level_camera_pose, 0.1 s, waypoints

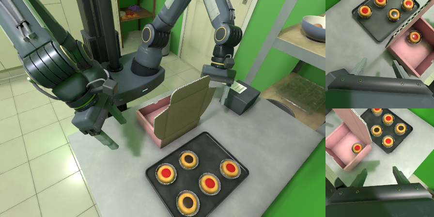R -98 394 277, 47 88 -5, -10 0 -99, 75. L 213 428 467, -9 90 -42, -98 -1 19, 75. Base. Camera 524, 5 72 69, 100 -7 0
R476599319547588495490500401075 L553607367491590458402499519075 B500500500

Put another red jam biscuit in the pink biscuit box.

R476599319547588496490501401075 L566608355492590458402500518075 B500499500
